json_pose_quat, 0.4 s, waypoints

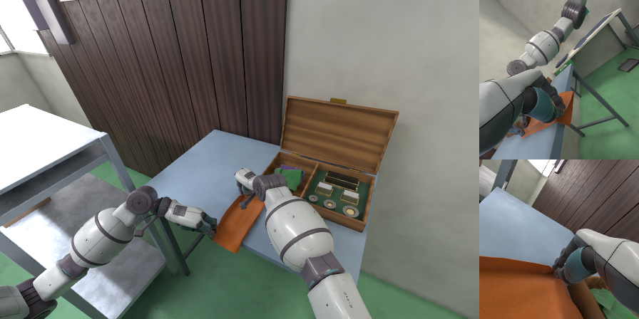R 835 64 876, 24 24 -94, 47 82 32, 0, tips 19 49 153, 31 61 154, 4 58 153. L 603 69 880, 33 -34 -88, -21 88 -42, 0, tips 20 -55 152, 30 -66 155, 5 -57 153. Base. Camera 289 -304 1554, 65 45 -61, 52 -85 -8
{"right": {"position": [0.835, 0.064, 0.876], "rotation": [0.085, 0.259, 0.951, 0.148], "gripper": 0.000, "thumb": [0.019, 0.049, 0.153], "index": [0.031, 0.061, 0.154], "middle": [0.004, 0.058, 0.153]}, "left": {"position": [0.603, 0.069, 0.880], "rotation": [0.141, -0.139, 0.960, -0.200], "gripper": 0.000, "thumb": [0.020, -0.055, 0.152], "index": [0.030, -0.066, 0.155], "middle": [0.005, -0.057, 0.153]}, "base": [0.000, 0.000, 0.000]}

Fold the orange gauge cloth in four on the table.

{"right": {"position": [0.835, 0.064, 0.875], "gripper": 0.010, "thumb": [0.021, 0.037, 0.153], "index": [0.030, 0.078, 0.155], "middle": [0.005, 0.078, 0.155]}, "left": {"position": [0.602, 0.069, 0.880], "gripper": 0.009, "thumb": [0.021, -0.037, 0.153], "index": [0.030, -0.079, 0.154], "middle": [0.005, -0.073, 0.154]}}
